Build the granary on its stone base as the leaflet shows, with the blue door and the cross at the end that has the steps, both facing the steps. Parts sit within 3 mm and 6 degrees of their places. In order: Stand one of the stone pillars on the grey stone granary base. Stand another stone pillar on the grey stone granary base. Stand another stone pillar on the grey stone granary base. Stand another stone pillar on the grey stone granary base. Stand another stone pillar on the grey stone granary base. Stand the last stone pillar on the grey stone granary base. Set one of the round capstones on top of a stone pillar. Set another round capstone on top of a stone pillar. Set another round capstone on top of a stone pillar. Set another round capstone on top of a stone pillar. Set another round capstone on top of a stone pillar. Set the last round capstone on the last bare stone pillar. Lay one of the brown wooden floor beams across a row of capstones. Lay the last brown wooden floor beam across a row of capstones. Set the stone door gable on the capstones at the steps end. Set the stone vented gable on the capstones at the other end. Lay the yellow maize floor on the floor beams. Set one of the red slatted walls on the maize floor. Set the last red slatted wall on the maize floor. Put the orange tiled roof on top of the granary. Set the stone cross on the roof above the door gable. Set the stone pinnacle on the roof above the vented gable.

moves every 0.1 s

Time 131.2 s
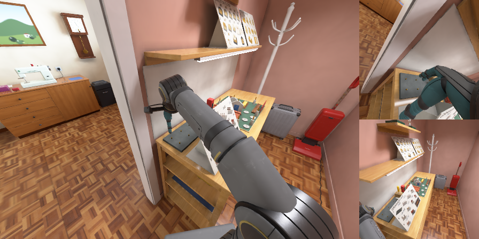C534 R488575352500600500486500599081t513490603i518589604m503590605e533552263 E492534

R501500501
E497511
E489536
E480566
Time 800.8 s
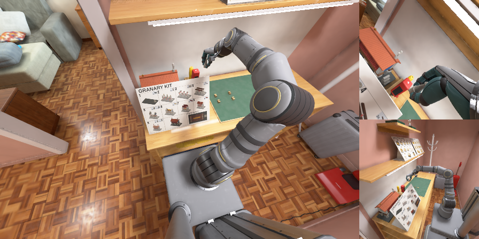C558 R533597397494599512460486591011t513526604i518551605m503549605e554551290 E485558

R454510515498513500500
R444511517499513500500
R438511516499511501500
R435511514500508501500
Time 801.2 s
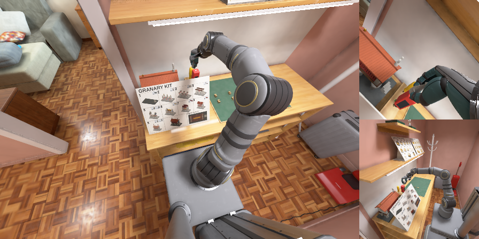C558 R516601402495599511472488595011t513526604i518551605m503549606e545550295 E485558

R434511511
R433511509500501500500
R433511507500498500500
R433511505500495500500t501509497
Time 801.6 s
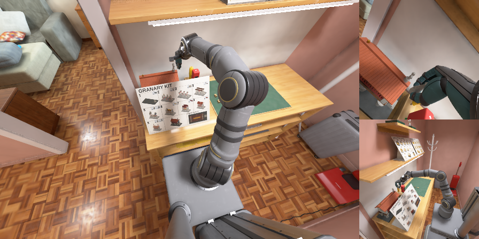C559 R495605405495599510474489596011t513526604i518551605m503549606e537552302 E485558

R433511504500494500500t501506498i499494498
R433510504500493500500
R433510504500494500500
R434510504500495500500
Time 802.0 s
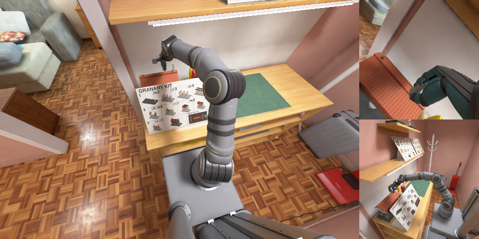C559 R476608406495599510468489594012t513526604i517551605m503549605e529556310 E485558

R433509504500496501500
R434508505499498501500
R436508505t501509498
R441508505499501501500t501510498i500493498
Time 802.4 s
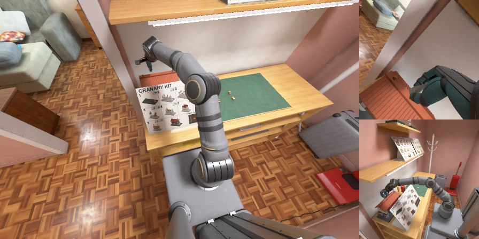C559 R453611407494600508465490593012t513526604i517551605m503549605e517565317 E485558

R452510503
R465511503t501510497i500492497
R480511501
R491510501500500500500
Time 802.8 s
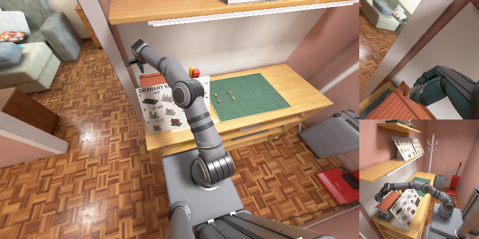C559 R442614408494600507466491594011t512526604i518551605m503549605e507574320 E485558

R498507501t501508498i499493498
R500504501t501507499i499495499m500499500
hold
R501501500t501507498
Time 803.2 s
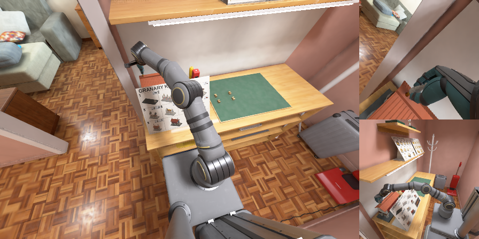C559 R441616408494600507466491594012t512526605i517552605m503550606e506575321 E485558

Ri500494498
hold
hold
hold
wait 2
